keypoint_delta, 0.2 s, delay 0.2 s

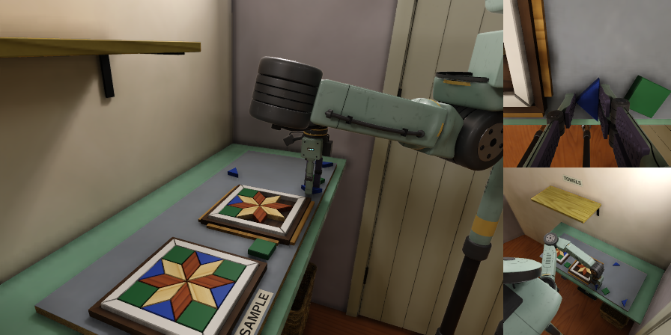R 174 373 813, 0 100 0, 39 0 92, 30. Base. Camera 1164, 1 37 93, 100 -2 0

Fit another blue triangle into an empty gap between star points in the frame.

R498486499503500508498500494
